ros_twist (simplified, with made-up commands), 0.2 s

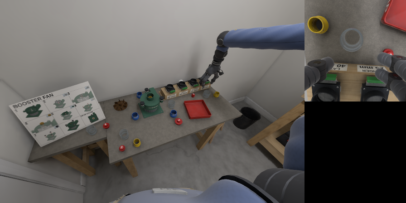R 834 -607 934, 1 0 -100, -20 98 0, 73, tips 0 -48 176, 15 47 178, -15 47 178. Base. Camera 136 -22 1536, 68 -10 -73, -16 -99 -1

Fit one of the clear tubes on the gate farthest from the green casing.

twist: {linear: {x: -0.075, y: -0.055, z: -0.096}, angular: {x: 0.00, y: 0.00, z: 0.00}}
gripper: {position: 0.074}
thumb: {thumb_x: 0.000, thumb_y: 0.000, thumb_z: 0.000}
index: {index_x: 0.000, index_y: 0.000, index_z: 0.000}
middle: {middle_x: 0.000, middle_y: 0.000, middle_z: 0.000}
cmd_vel: {linear: {x: 0.000, y: 0.000}, angular: {z: 0.00}}
